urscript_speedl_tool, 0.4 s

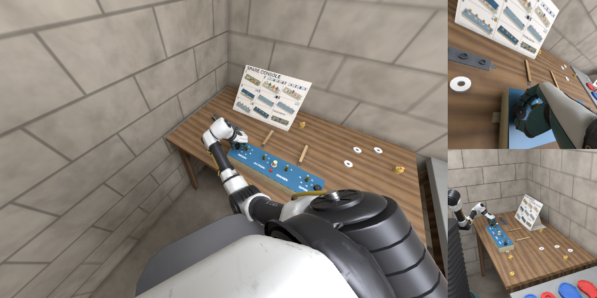R 73 634 510, -1 100 0, 88 1 47, 21, tips 13 28 124, 24 65 125, 6 64 125, -10 41 56, -22 41 52. Base. Head -25 52. Camera 704, 0 79 61, 100 0 0

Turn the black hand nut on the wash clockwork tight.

speedl(in_tool([0.002, 0.000, -0.004, -0.02, 0.00, 1.17]), a=5)
rq_move(199)
set_thumb([-0.011, -0.049, 0.013])
set_index([0.004, 0.026, 0.006])
set_middle([-0.001, 0.020, 0.007])
set_ring([0.000, -0.001, -0.001])
set_little([0.000, 0.000, 0.000])
set_base([0.000, 0.000, 0.000])
set_head([0.00, 0.00])
